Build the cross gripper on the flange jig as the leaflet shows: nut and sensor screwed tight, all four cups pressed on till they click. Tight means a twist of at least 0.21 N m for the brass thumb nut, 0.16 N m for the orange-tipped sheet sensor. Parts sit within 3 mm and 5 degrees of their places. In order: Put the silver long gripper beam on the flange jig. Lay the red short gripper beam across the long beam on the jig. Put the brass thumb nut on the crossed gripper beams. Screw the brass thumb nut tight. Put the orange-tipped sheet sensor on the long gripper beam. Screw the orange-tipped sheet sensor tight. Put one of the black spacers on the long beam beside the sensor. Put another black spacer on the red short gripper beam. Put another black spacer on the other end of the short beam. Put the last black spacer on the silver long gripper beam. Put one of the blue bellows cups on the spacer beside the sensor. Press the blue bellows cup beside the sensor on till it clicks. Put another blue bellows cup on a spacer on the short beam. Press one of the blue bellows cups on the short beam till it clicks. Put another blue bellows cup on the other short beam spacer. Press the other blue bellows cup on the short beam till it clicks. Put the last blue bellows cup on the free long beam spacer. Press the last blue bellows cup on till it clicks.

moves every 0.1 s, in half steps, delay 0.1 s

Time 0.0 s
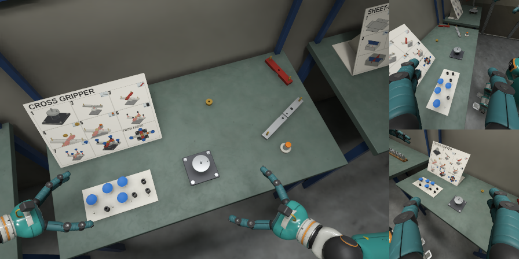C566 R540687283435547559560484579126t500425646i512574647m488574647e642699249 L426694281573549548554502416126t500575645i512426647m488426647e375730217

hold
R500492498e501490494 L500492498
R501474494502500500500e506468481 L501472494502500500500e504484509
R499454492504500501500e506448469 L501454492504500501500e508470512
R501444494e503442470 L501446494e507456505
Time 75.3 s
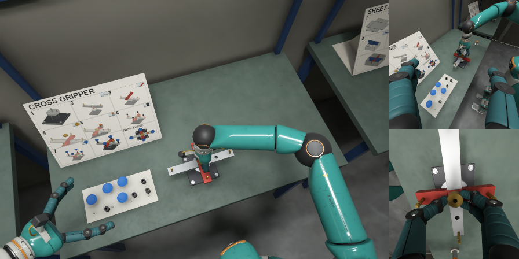C566 R512756328500600500482500598020t500481645i512518646m488518646e584681312 L440678276558548566574502433126t500575645i512426647m488426647e410715200

R499500502497618501500
R499498502500616500500
R499498502500616500500
R499500502499618502500
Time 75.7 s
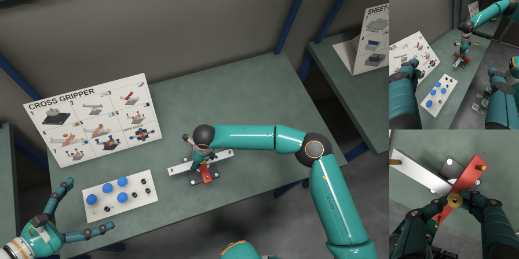C566 R512756328500600500573500568019t500481645i512518646m488517646e582677311 L440678276558548566574503433126t500575645i512426647m488426647e411715200

R501498503499618502500e492480494
R501498503497616501500
R501498503497616501500
R501498503500616500500
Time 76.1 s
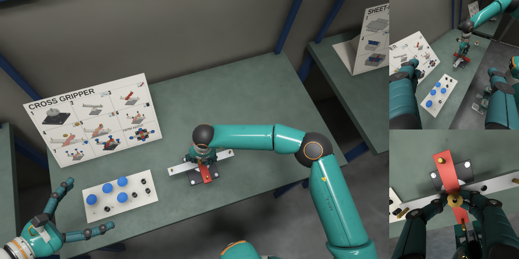C566 R512756328500600500599500486019t500481645i512518646m488517646e580673309 L440678276558548566574502433126t500575645i512426647m488426647e411715200

R501498503500616500500e487476489
R503498504499616502500
R504498502499618502500
R504498502497618501500
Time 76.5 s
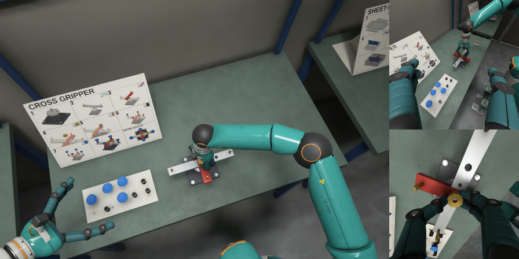C566 R512756329500600500552500414019t500481645i512518646m488518646e578669307 L440678276558548566574502433126t500575645i512426647m488426647e410715200

R504498502498616499500e484476483
R502498501500616500500
R503498499500616500500
R503498499499616502500
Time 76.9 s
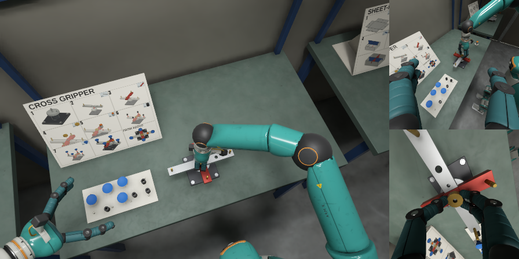C566 R512756329500600500477500403019t500482645i512518646m488518646e575665304 L440678276558548566574503433126t500575645i512426647m488426647e411715200

R503498499499616502500
R501498498497616501500
R501498498497608501500e476478477
R501498498500568500500
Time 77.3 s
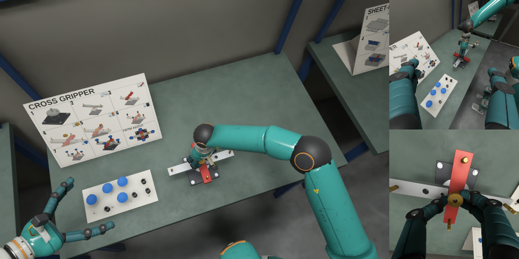C566 R513756329500600500406500466019t500482645i512518646m488518646e570659300 L440678276558548566574502433126t500575645i512426647m488426647e411715200

hold
hold
R500498500500500500500
Rt500511496i500491497m500492497
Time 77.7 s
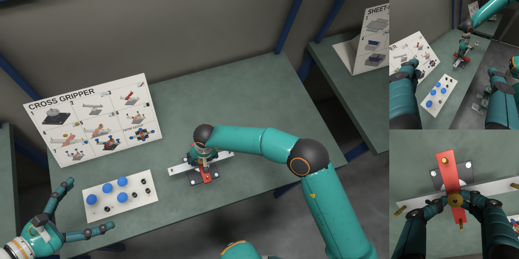C566 R513756329500600500401500485019t500482645i512518646m488518646e569658299 L440678276558548566574502433126t500575645i512426647m488426647e411715200

R500498500500498500500t500504499i500497499m500497499
R500498500500490500500t500499500i500501500m500501500
R500498500500474500500t500498500i500502500m500502500
R500500500500452500500t500497500i500503500m500503500
R500500500501422498500t500496500i500504500m500504500
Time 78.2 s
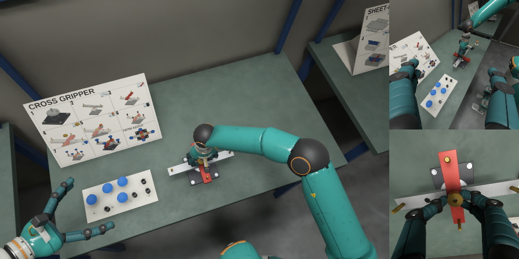C566 R513756329500600500403500476023t500480646i512520647m488519647e570659299 L440678276558548566574503433126t500575645i512426647m488426647e411715200

R499500502501398498500t500495500i500504500m500505500
R499500502502390501500
R500502500502388501500t500498500m500502500
R500500500501386498500
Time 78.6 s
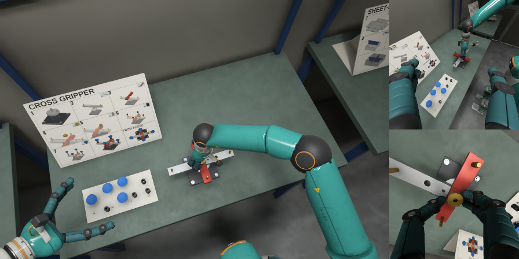C566 R512756329500600500451500413033t500474646i512524647m488524647e575664304 L440678276558548566574502433126t500575645i512426647m488426647e411715200

R498500499501386498500
R498500499503386499500
R498500499503386499500
R498500499501386498500
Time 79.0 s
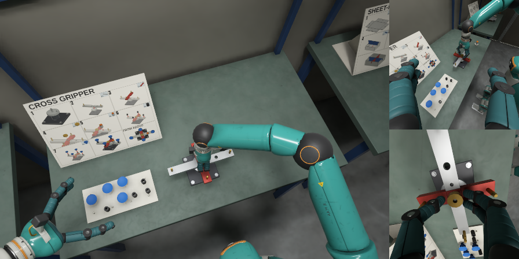C566 R512756329500600500524500403033t500474646i512525647m488525647e578668306 L440678276558548566574502433126t500575645i512426647m488426647e411715200

R498500499501388498500
R500500500500386500500e509514509
R501500498500386500500
R499500497502386501500
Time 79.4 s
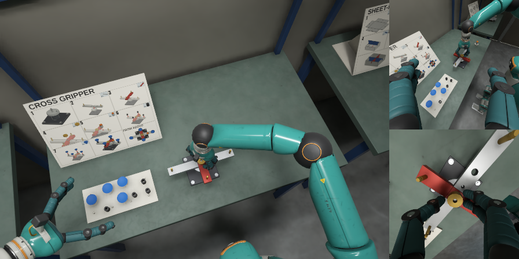C566 R512756329500600500594500466033t500474646i512525647m488525647e580673309 L440678276558548566574502433126t500575645i512426647m488426647e410715200

R499500497503388499500
R501502498501386498500
R501500498501386498500
R503500499500386500500e507510504
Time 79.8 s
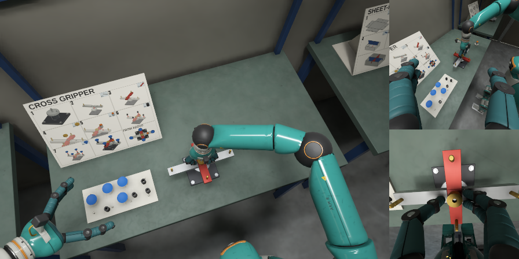C566 R512756328500600500587500550033t500474646i512525647m488525647e582677311 L440678276558548566574503433126t500575645i512426647m488426647e410715200

R503500499500386500500
R502500501500386500500
R500502500501386498500
R500500500502386501500
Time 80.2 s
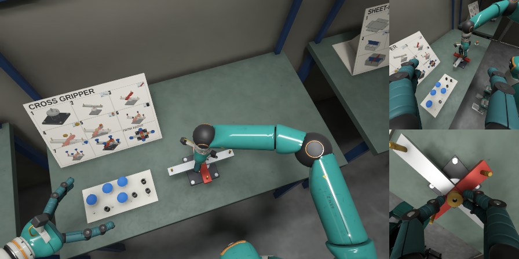C566 R512756328500600500518500598033t500474646i512525647m488525647e583680312 L440678276558548566574502433126t500575645i512426647m488426647e411715200

R503500499502386501500
R502500501501386498500e504508502
R502500501501394498500
R500500500500434500500
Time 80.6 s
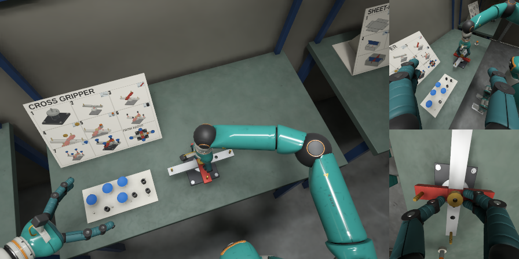C566 R512756328500600500445500584033t500474646i512525647m488525647e584682312 L440678276558548566574503433126t500575645i512426647m488426647e410715200

hold
hold
hold
Rt500506500i500495500m500495500
R500500500500502500500
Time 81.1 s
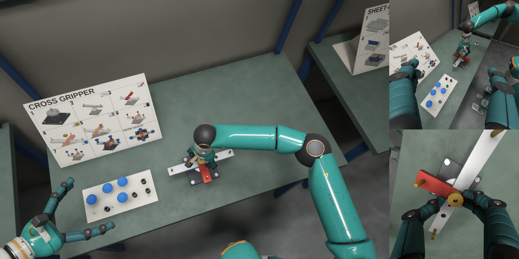C566 R512756328500600500424500565033t500474646i512525647m488525647e585683313 L440678276558548566574503433126t500575645i512426647m488426647e410715200

R500500500500504500500t500506500i500495500m500495500
R500500500500506500500t500506500i500498500m500495500
R500500500500510500500t500506500i500500499m500495500
R500500500500524500500t500501500m500495500
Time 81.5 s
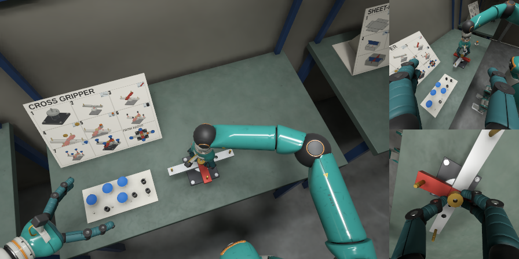C566 R512756328500600500425500567023t500480646i512521647m488520647e585683313 L440678276558548566574503433126t500575645i512426647m488426647e410715200

R500500500500560500500t500504498i500495499m500497499
R498500499500598500500t500510496i500490498m500493497
R496500498499614502500t500513495i500489498m500493497e494484495
R496500498499616502500t500513495i500490497m500493497
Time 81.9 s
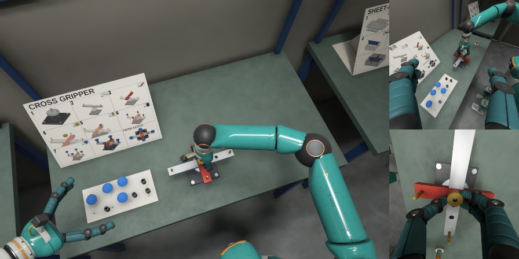C566 R512756328500600500461500592021t500481646i512520647m488517647e584682312 L440678276558548566574503433126t500575645i512426647m488426647e410715200

R497500501499616502500t500514494i500490497m500492497
R497500501497618501500t500516493i500489496
R496498503497618501500i500488496m500491497e491480496
R498498504500616500500
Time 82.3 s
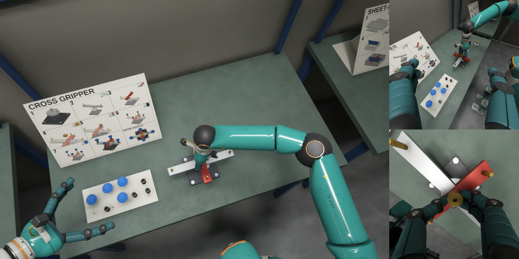C566 R512756328500600499556501583019t500482645i512520647m488517646e582678311 L440678276558548566574503433126t500575645i512426647m488426647e411715200

R498498504500616500500
R499498506499618502500
R499498506499618502500
R501498507500618500500
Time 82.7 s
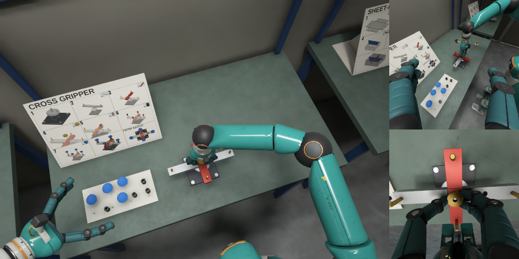C566 R512756328500600500600500509019t500482645i512520646m488517646e581674310 L440678276558548566574503433126t500575645i512426647m488426647e410715200

R502498505500618500500e487478489
R504498506499618502500
R504498506499616502500
R504498504498618499500
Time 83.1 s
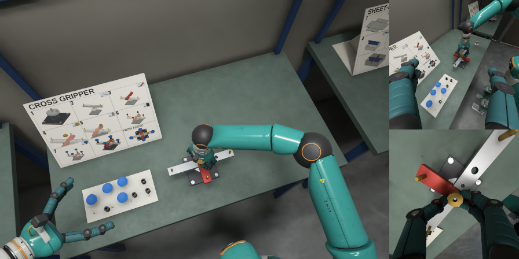C566 R511756328500600500570500428019t500482645i512520646m488517646e579670308 L440678276558548566574503433126t500575645i512426647m488426647e410715200

R504498504498618499500e487474485
R505498503500618500500
R506498501500616500500
R506498501499616502500
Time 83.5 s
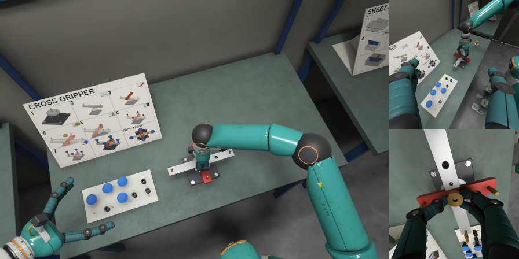C566 R512756329500600500488500401019t500482645i512520647m488517646e575666305 L440678276558548566574502433126t500575645i512426647m488426647e410715200

R505498498499618502500
R504498497498618499500
R504498497498616499500
R502498496499608502500
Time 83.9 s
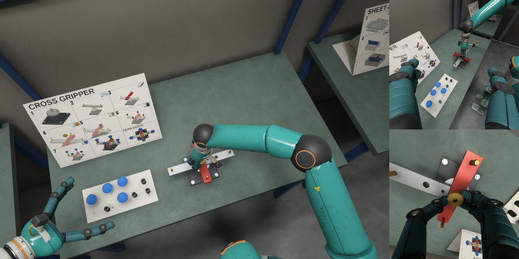C566 R512757329500600500415500447019t500482645i512520647m488517646e572661301 L440678276558548566574502433126t500575645i512426647m488426647e411715200

R502498496499568502500
R501498498500524500500
R499498497
hold
